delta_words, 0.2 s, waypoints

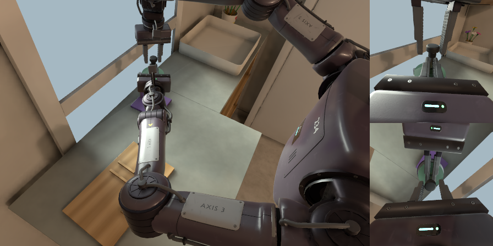R -55 514 710, 0 100 0, -96 0 -28, 38. L -52 552 707, -11 9 99, 99 0 11, 7. Base. Camera 757, 9 77 63, 99 -12 0

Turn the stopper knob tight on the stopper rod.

R right 0 ccw 3 L right 0 tipaway 0 close 7 B500500500
